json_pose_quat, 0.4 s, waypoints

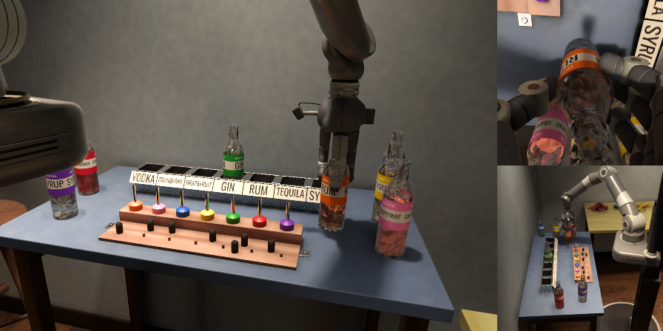R 582 -319 146, 0 0 -100, 95 30 0, 51, tips 0 -33 175, 30 27 177, 0 41 179, -30 26 177. Camera -139 -516 406, 82 48 -31, 51 -86 1
{"arm": {"position": [0.582, -0.319, 0.146], "rotation": [0.001, 0.592, 0.806, -0.001], "gripper": 0.051, "thumb": [0.000, -0.033, 0.175], "index": [0.030, 0.027, 0.177], "middle": [0.000, 0.041, 0.179], "ring": [-0.030, 0.026, 0.177]}}

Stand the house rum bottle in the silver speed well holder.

{"arm": {"position": [0.619, -0.187, 0.218], "rotation": [0.005, 0.593, 0.805, 0.008], "gripper": 0.037, "thumb": [0.000, -0.014, 0.169], "index": [0.030, 0.020, 0.175], "middle": [0.000, 0.020, 0.174], "ring": [-0.030, 0.020, 0.175]}}
